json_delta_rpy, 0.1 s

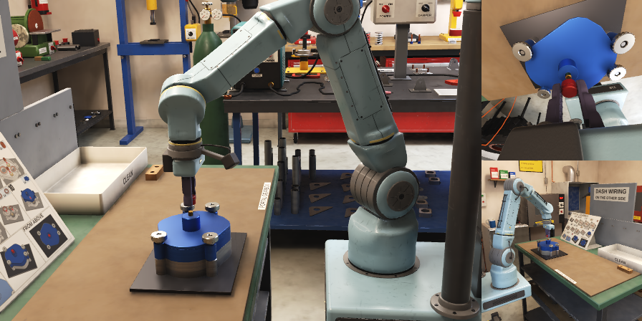R 452 170 153, 0 0 -100, 0 -100 0, 21. Base. Camera 203 1221 563, 13 -95 -30, -99 -13 -3

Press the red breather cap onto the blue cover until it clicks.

{"arm": {"position": {"x": -0.3, "y": -0.1, "z": -1.6}, "grip": 0.00}}
